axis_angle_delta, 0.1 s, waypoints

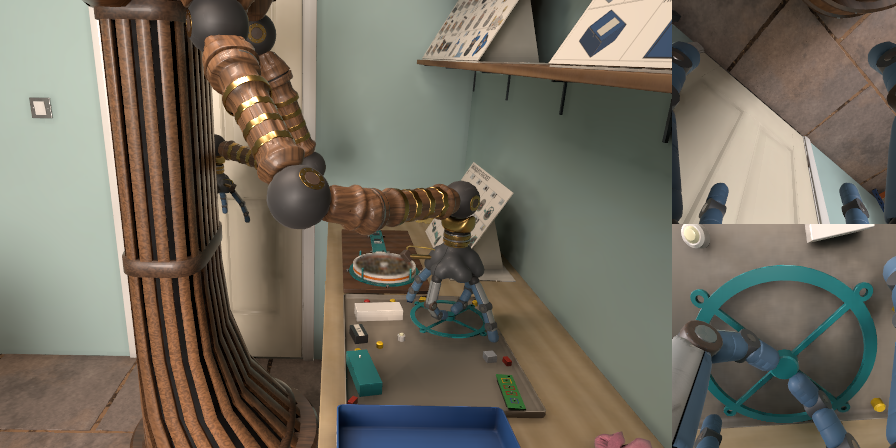R 607 -293 36, 0 0 -100, 77 64 0, 20, tips 0 -20 163, 121 0 174, 0 20 163, -121 0 175. L -117 518 1, 0 0 -100, 0 -100 0, 195, tips 0 110 179, 110 0 179, 0 -110 179, -110 0 179. Base. Camera 337 -1375 611, 0 95 -31, 100 1 2

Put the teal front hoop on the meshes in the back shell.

right position: -0.2 0.5 3.0; rotation: -0.52 0.27 0.81 0.6; gripper: 0.6; thumb: 0.0 0.4 -0.2; index: 0.0 0.0 0.0; middle: 0.1 -0.5 -0.3; ring: 0.0 0.0 0.0
left position: 0.0 0.1 0.0; rotation: 0.79 0.39 0.47 0.2
base: 0.0 0.0 0.0
